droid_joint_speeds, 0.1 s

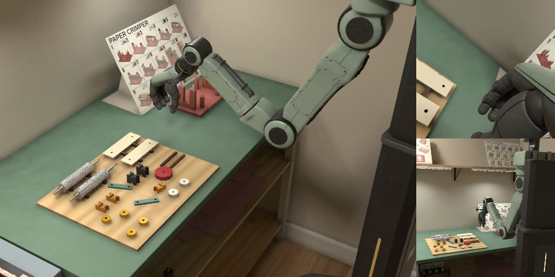R joints -11 20 108 -9 -92 4, 662 97 133, 0 -8 -100, 100 4 -1, 30, tips 19 32 149, 27 80 150, 5 81 150, -16 81 145. Torso joints 637. Base. Camera -440 1326 1099, 50 -67 -55, -79 -62 3

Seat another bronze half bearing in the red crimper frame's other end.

[-0.31, -0.06, -0.01, 0.42, 0.13, -0.63, 0.74, 0.000, 0.000, 0.000, 0.000, 0.000, 0.000, 0.000, 0.000, 0.000, 0.000, 0.000, 0.000, 0.000, 0.000, 0.000, 0.00]
